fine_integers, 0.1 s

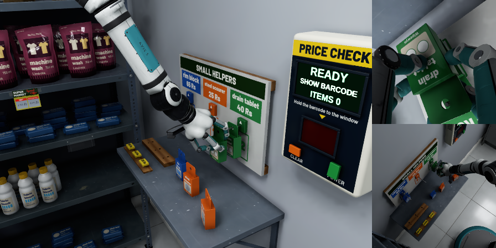R 721 -306 219, 68 -10 -72, 72 -11 69, 38, tips 0 -27 145, 33 -10 147, 15 22 145, -16 22 145, -34 -11 147. Base. Camera 119 -956 663, 54 74 -40, 80 -60 -3
72076,-30610,21890,18895,16244,6577,3756,0,-2691,14503,3268,-1045,14685,1521,2183,14463,-1568,2177,14464,-3368,-1066,14667,0,0,0

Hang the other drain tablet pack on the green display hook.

74168,-30927,21999,18890,16226,6574,2275,0,-2303,14300,1771,-722,14085,1455,1637,14282,-1555,1584,14266,-1924,-728,14114,19,-3,-2
